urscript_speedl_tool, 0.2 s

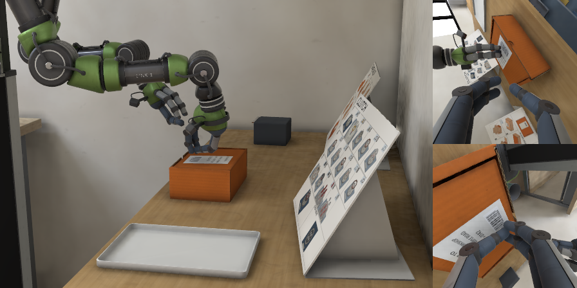R -52 381 1569, -32 79 52, -74 -55 38, 0, tips 0 -1 143, 12 6 146, -12 4 147. L -103 324 1700, 62 48 -63, -6 82 57, 14, tips 0 16 146, 12 -15 147, -12 -15 147. Base. Camera 1367, 0 23 97, 100 1 0

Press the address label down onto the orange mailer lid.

speedl(in_tool([0.015, -0.028, 0.045, 0.00, 0.00, 0.00]), a=5) # right
rq_move(255) # right
set_thumb([0.000, -0.006, 0.005]) # right
set_index([0.000, 0.000, 0.000]) # right
set_middle([0.000, 0.007, 0.001]) # right
speedl(in_tool([-0.069, 0.031, -0.047, 0.00, 0.00, 0.00]), a=5) # left
rq_move(228) # left
set_thumb([0.000, 0.000, 0.000]) # left
set_index([0.000, 0.000, 0.000]) # left
set_middle([0.000, 0.000, 0.000]) # left
set_base([0.000, 0.000, 0.00])
